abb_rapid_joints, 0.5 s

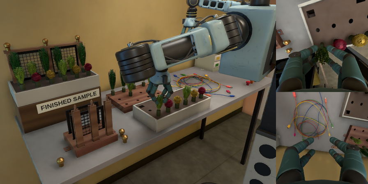R joints 100 60 -89 98 96 -99 -50, 482 -289 302, 0 0 -100, 0 100 0, 39, tips 19 -28 131, 19 27 131, -19 27 131, -19 -27 131. L joints 62 68 -81 139 -110 87 -44, 315 203 139, 0 0 -100, -42 -91 0, 20, tips 19 18 131, 19 -17 131, -19 -19 130, -19 17 131. Torso joints 757. Base. Camera -190 871 552, 63 -66 -41, -73 -69 0
T_ROB_R: MoveAbsJ [99.9,59.5,-88.8,98.5,96.5,-98.9,-50.5], vmax, fine, tool0;
T_ROB_R: g_MoveTo 38.8;
T_ROB_R: Set_thumb [18.6,-27.8,131.0];
T_ROB_R: Set_index [18.6,27.2,131.2];
T_ROB_R: Set_middle [-18.6,27.2,131.2];
T_ROB_R: Set_ring [-18.6,-27.2,131.2];
T_ROB_L: MoveAbsJ [62.0,67.8,-81.1,138.6,-110.0,86.5,-44.0], vmax, fine, tool0;
T_ROB_L: g_MoveTo 19.7;
T_ROB_L: Set_thumb [18.6,18.5,130.7];
T_ROB_L: Set_index [18.6,-17.4,130.7];
T_ROB_L: Set_middle [-18.6,-19.1,130.5];
T_ROB_L: Set_ring [-18.6,16.8,130.6];
Set_torso [757.1];
Set_base [0.0,0.0,0.0];

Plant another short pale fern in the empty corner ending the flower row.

T_ROB_R: MoveAbsJ [100.4,57.1,-88.3,97.4,97.1,-99.6,-48.6], vmax, fine, tool0;
T_ROB_R: g_MoveTo 39.3;
T_ROB_R: Set_thumb [18.6,-28.1,131.2];
T_ROB_R: Set_index [18.6,27.6,131.2];
T_ROB_R: Set_middle [-18.6,27.6,131.2];
T_ROB_R: Set_ring [-18.6,-27.6,131.3];
T_ROB_L: MoveAbsJ [61.8,68.0,-81.2,138.5,-110.2,86.2,-44.3], vmax, fine, tool0;
T_ROB_L: g_MoveTo 16.1;
T_ROB_L: Set_thumb [18.6,17.4,130.7];
T_ROB_L: Set_index [18.6,-16.5,130.8];
T_ROB_L: Set_middle [-18.6,-18.0,130.5];
T_ROB_L: Set_ring [-18.6,15.8,130.6];
Set_base [0.0,0.1,0.0];
